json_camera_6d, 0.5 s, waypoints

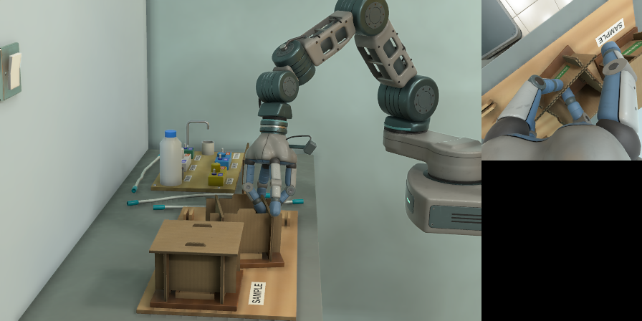R 56 102 1718, -9 100 -4, -99 -9 -14, 0, tips 0 -9 156, 98 0 156, 0 9 157, -97 0 156. Base. Camera 651, 1 -97 -26
{"arm": {"position": [0.056, 0.102, 1.718], "rotation": [0.146, -0.025, -0.989, -0.985, -0.093, -0.143], "gripper": 0.000, "thumb": [0.000, -0.009, 0.156], "index": [0.098, 0.000, 0.156], "middle": [0.000, 0.009, 0.157], "ring": [-0.097, 0.000, 0.156]}, "base": [0.000, 0.000, 0.000]}

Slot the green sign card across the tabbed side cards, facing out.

{"arm": {"position": [0.056, 0.102, 1.718], "rotation": [0.147, -0.017, -0.989, -0.985, -0.093, -0.145], "gripper": 0.008, "thumb": [0.000, -0.014, 0.156], "index": [0.098, 0.000, 0.155], "middle": [0.000, 0.013, 0.157], "ring": [-0.097, 0.000, 0.156]}, "base": [0.000, 0.000, 0.000]}
